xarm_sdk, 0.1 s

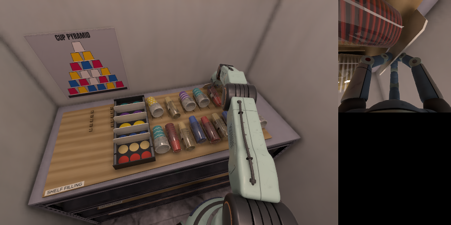R 695 -501 64, 53 -37 -77, 80 -10 60, 2, tips 0 -14 146, 6 2 146, -6 2 147. Base. Camera 41 177 737, 59 -28 -75, -43 -90 0
arm.set_servo_cartesian([695.4, -501.2, 64.1, 142.1, 13.9, 72.4])
arm.set_gripper_position(11)
arm.move_thumb(0.0, -14.2, 146.0)
arm.move_index(5.8, 1.8, 146.3)
arm.move_middle(-6.2, 2.1, 146.5)
base.move(0.0, 0.0, 0.0)

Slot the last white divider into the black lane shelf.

arm.set_servo_cartesian([695.4, -501.2, 75.1, 142.1, 13.9, 72.4])
arm.set_gripper_position(0)
arm.move_thumb(0.0, -6.2, 142.0)
arm.move_index(-8.2, -5.2, 138.3)
arm.move_middle(7.7, -4.9, 138.5)
base.move(0.0, 0.2, 0.0)
